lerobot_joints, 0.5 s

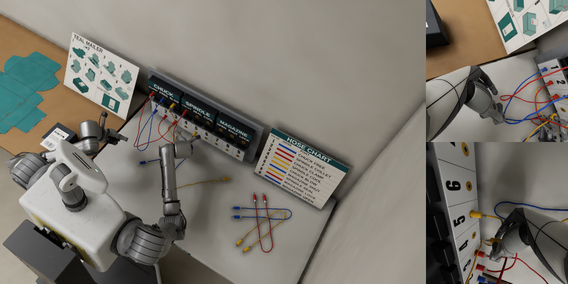R joints 27 -1 -28 89 16 -71 161, 702 59 73, 60 77 -23, 0 -28 -96, 1, tips 18 38 122, 19 61 123, 7 48 68, -11 46 60. L joints 5 41 -26 139 25 -91 152, 513 227 130, 49 -68 -54, -17 -69 71, 12, tips 16 -31 123, 18 -70 124, 7 -47 80, -11 -43 71. Torso joints 775. Base. Camera -206 -545 1715, 50 22 -84, 52 -85 8
{"right_j1.pos": 27.2, "right_j2.pos": -0.9, "right_j3.pos": -27.8, "right_j4.pos": 89.4, "right_j5.pos": 16.4, "right_j6.pos": -70.7, "right_j7.pos": 161.1, "right_grip.pos": 1, "right_thumb_x.pos": 17.6, "right_thumb_y.pos": 38.0, "right_thumb_z.pos": 121.7, "right_index_x.pos": 18.9, "right_index_y.pos": 61.4, "right_index_z.pos": 123.2, "right_middle_x.pos": 6.8, "right_middle_y.pos": 48.4, "right_middle_z.pos": 67.7, "right_ring_x.pos": -10.8, "right_ring_y.pos": 46.3, "right_ring_z.pos": 59.9, "left_j1.pos": 5.3, "left_j2.pos": 40.5, "left_j3.pos": -25.7, "left_j4.pos": 139.3, "left_j5.pos": 25.2, "left_j6.pos": -91.2, "left_j7.pos": 151.8, "left_grip.pos": 11, "left_thumb_x.pos": 16.4, "left_thumb_y.pos": -30.8, "left_thumb_z.pos": 122.5, "left_index_x.pos": 17.8, "left_index_y.pos": -70.4, "left_index_z.pos": 123.8, "left_middle_x.pos": 6.8, "left_middle_y.pos": -47.0, "left_middle_z.pos": 80.0, "left_ring_x.pos": -10.7, "left_ring_y.pos": -43.4, "left_ring_z.pos": 71.1, "t1.pos": 774.6, "forward.pos": 0.0, "left.pos": 0.0, "turn_left.pos": 0.0}

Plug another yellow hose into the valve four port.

{"right_j1.pos": 28.3, "right_j2.pos": -0.7, "right_j3.pos": -27.5, "right_j4.pos": 86.9, "right_j5.pos": 16.8, "right_j6.pos": -69.3, "right_j7.pos": 160.4, "right_grip.pos": 0, "right_thumb_x.pos": 17.6, "right_thumb_y.pos": 44.4, "right_thumb_z.pos": 119.8, "right_index_x.pos": 19.9, "right_index_y.pos": 54.9, "right_index_z.pos": 120.3, "right_middle_x.pos": 6.8, "right_middle_y.pos": 47.6, "right_middle_z.pos": 68.2, "right_ring_x.pos": -10.8, "right_ring_y.pos": 46.4, "right_ring_z.pos": 59.8, "left_j1.pos": 5.2, "left_j2.pos": 40.5, "left_j3.pos": -25.7, "left_j4.pos": 139.3, "left_j5.pos": 25.1, "left_j6.pos": -91.1, "left_j7.pos": 151.8, "left_grip.pos": 11, "left_thumb_x.pos": 16.0, "left_thumb_y.pos": -30.6, "left_thumb_z.pos": 122.5, "left_index_x.pos": 17.5, "left_index_y.pos": -69.8, "left_index_z.pos": 123.7, "left_middle_x.pos": 6.7, "left_middle_y.pos": -47.2, "left_middle_z.pos": 79.9, "left_ring_x.pos": -10.7, "left_ring_y.pos": -43.3, "left_ring_z.pos": 71.2, "t1.pos": 775.0, "forward.pos": -0.1, "left.pos": 0.0, "turn_left.pos": 0.0}
